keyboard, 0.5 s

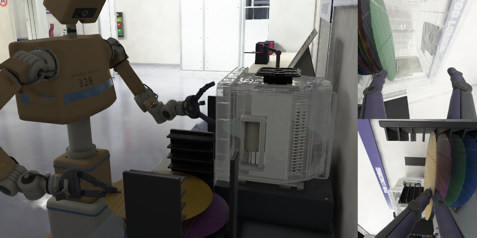R -197 462 922, 100 -5 -6, 5 100 0, 0, tips 0 25 142, 0 36 158. L 129 330 1281, 72 -26 -64, -19 -97 17, 126, tips 0 74 146, 0 -74 146. Base. Camera 1455, -1 29 96, 100 2 0

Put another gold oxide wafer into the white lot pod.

R> a88 w11 q17 thumb 0 1 -3 index 0 -2 -2 L> d39 s13
